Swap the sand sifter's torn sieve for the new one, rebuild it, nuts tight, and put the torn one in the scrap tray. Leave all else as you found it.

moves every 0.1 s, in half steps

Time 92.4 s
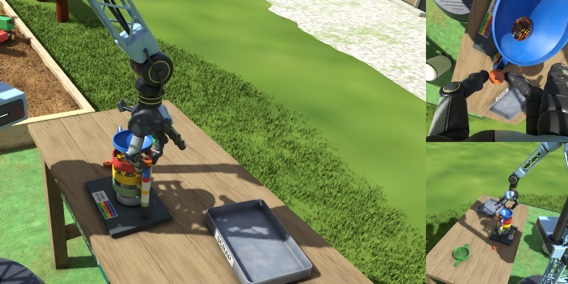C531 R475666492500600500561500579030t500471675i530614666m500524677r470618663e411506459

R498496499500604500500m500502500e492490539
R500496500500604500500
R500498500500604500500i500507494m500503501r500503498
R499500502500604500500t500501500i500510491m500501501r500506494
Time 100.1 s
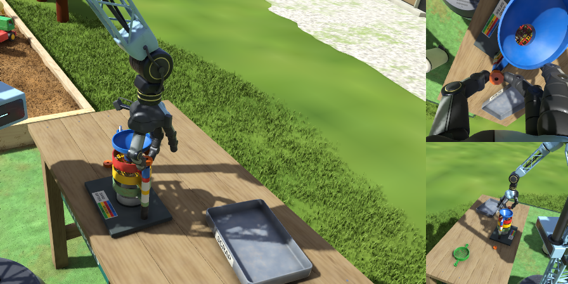C531 R474665493500600500542500591023t500474675i530596676m500521677r470597676e410507454

R503482500
R502470501r500498500
R502474501
hold
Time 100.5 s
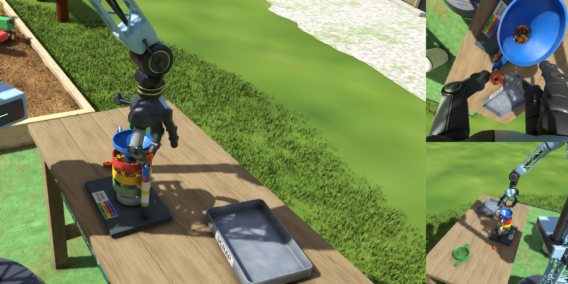C531 R475660493500600500543500590023t500474675i530595676m500521677r470595676e408505454

R500500500
hold
hold
hold
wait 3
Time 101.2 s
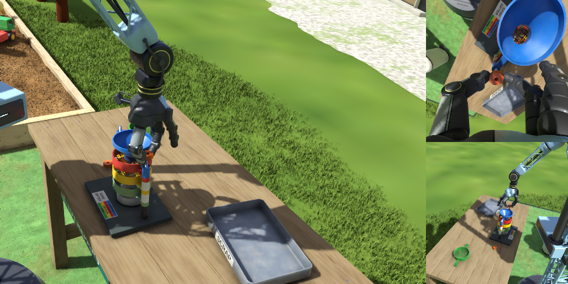C531 R475660493500600500543500590023t500474675i530595676m500521677r470594676e408505454

R520514503
R542532508
R566552513500502500500
R578564518500504500500
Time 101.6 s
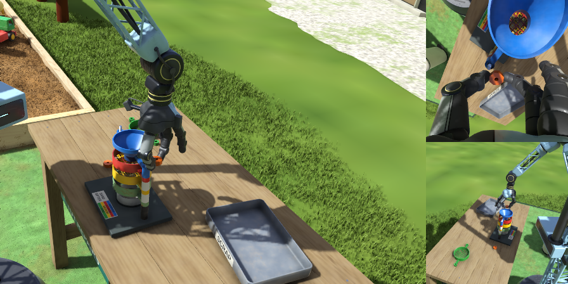C531 R483667495500600500543500590023t500474675i530595676m500521677r470594676e416511455

R580576517500504500500
R576584516
R566592513500502497500
R554598512500504497500
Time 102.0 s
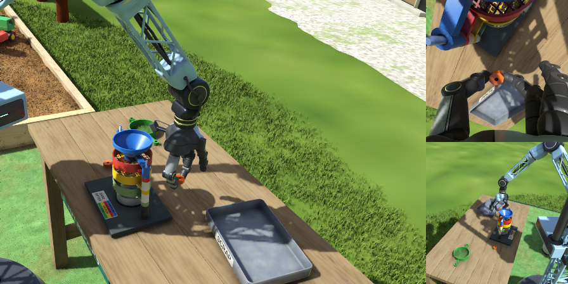C531 R499685498499600500545501589023t500474675i530595676m500521677r470595676e434529458

R541604509
R529608505
R516602502
R507592501
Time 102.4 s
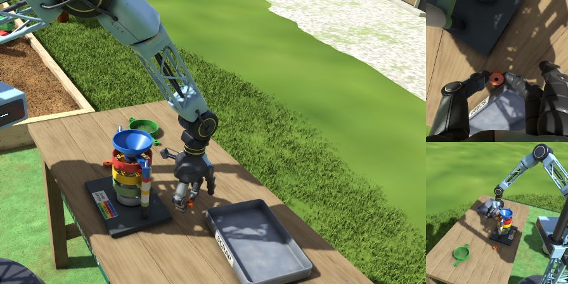C531 R506707499499600500547501588023t500474675i530595676m500521677r470595676e446546462

R502564501
R500534500
R498516499
R498512499
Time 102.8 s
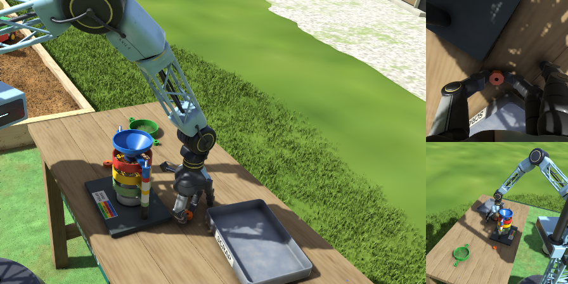C531 R506716500500600500547500588023t500475675i530595676m500521677r470595676e449553464

hold
hold
R500512500501498498500t500509497m500486495
R500510500t500500499m500499500
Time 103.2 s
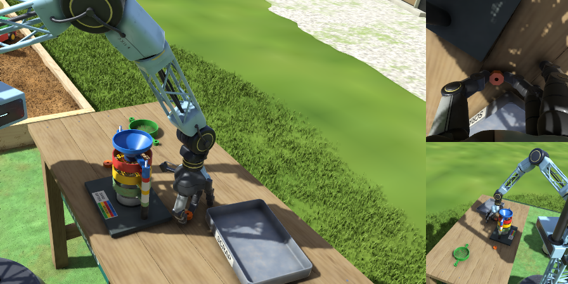C531 R506716500500600499546500589024t500475675i530595676m500521677r470595676e449553464

Rt500499500m500501500
hold
R498508499t500499500m500501500
Rt500498501i500502499m500502501r500502499
Rt500494501i500504498m500506501r500504498
Rt500492502i500516491m500509502r500516491
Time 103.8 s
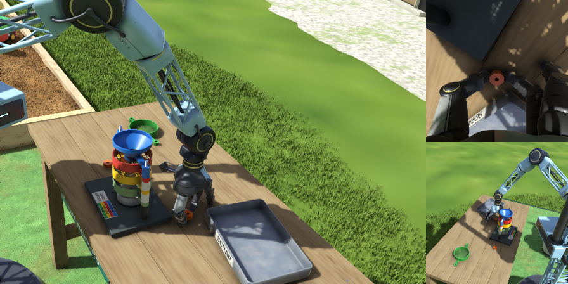C531 R506716500500600500546500589028t500473674i530598675m500524677r470597675e449553464

Rt500490502i500517490m500510502r500520489
Rt500489502i500516490m500511502r500517490
Rt500489502i500514490m500511502r500512492
R498498499t500490502i500511492m500510502r500510492
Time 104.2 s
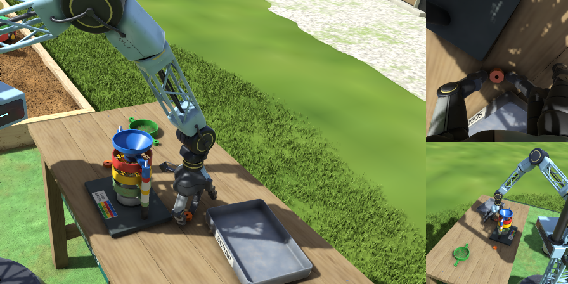C531 R506716500500600500546500589040t500466675i530617663m500530677r470617663e449553464

R498480499t500491502i500509493m500509502r500509493
R497472500t500498501m500502501
Rt500509498i500499500m500487497r500501500
R500494500t500503499i500502499m500497499r500501499
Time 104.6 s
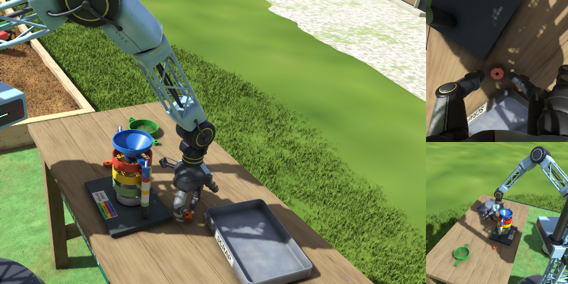C531 R506712500500600500546500589042t500464676i530622659m500530678r470624658e448549464

Rt500505500m500497500
Rt500505499i500501500m500494499r500500499
Rt500501500i500501499m500500501r500502498
Rt500501500r500504496
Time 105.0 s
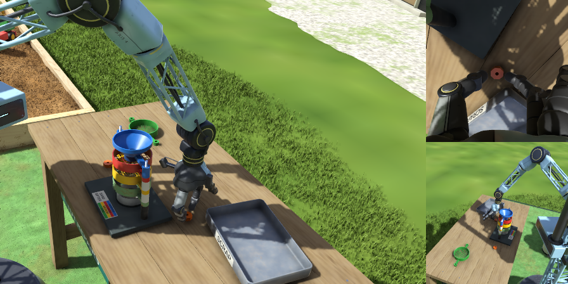C531 R506712500500600500546500589036t500468675i530624658m500527678r470620661e448550464

Rm500504501r500503497
Rr500505496
Rr500503497
hold
Rr500504496
R500488500
